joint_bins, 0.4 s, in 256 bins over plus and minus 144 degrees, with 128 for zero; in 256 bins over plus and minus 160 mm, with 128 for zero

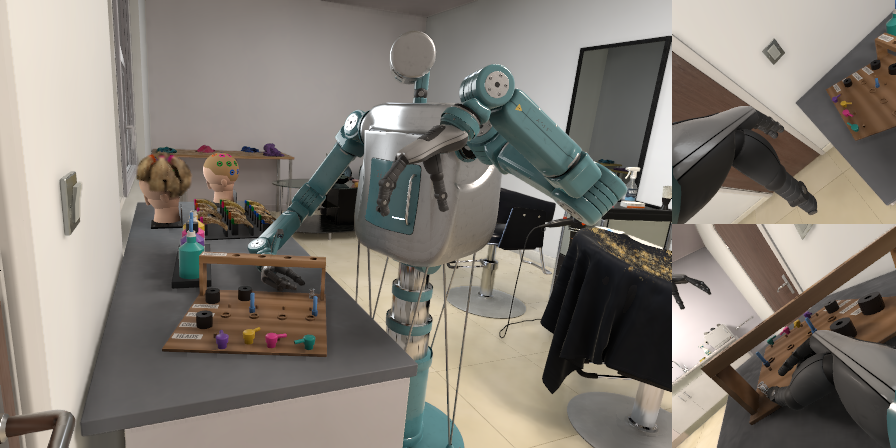R joints 24 29 -46 68 134 -52 -30, 394 -55 35, -44 87 -21, 89 45 1, 11, tips 15 28 124, 15 66 125, 7 43 74. L joints 40 69 -4 117 76 -91 14, 438 381 339, 0 0 -100, -97 26 0, 96, tips 15 12 123, 21 -106 124, 4 -106 125. Torso joints 365. Base. Camera 976 883 476, -58 -78 -24, -81 59 6

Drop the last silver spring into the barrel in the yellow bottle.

128 127 128 129 127 129 128 28 128 128 128 128 128 128 128 128 128 128 128 128 128 128 128 128 255 128 128 128 128 128 128 128 128 128 128 128 128 128
